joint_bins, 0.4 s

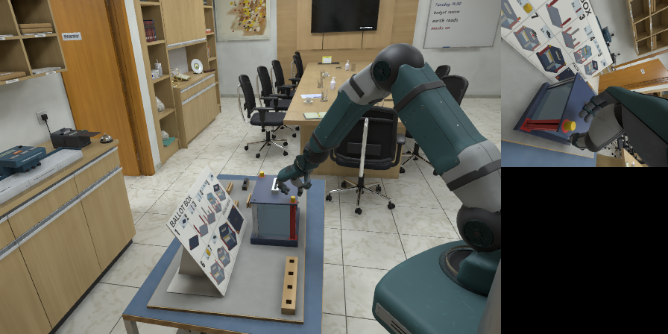R joints -3 39 104 -5 -38, 675 22 240, 20 -36 -91, 85 53 -2, 33, tips 15 23 124, 21 70 125, 4 71 125. Torso joints 817. Base. Camera -196 587 807, 83 -39 -41, -44 -90 -4

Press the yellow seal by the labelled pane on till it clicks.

128 135 127 121 128 87 128 128 128 128 128 128 128 128 128 128 128 128 128
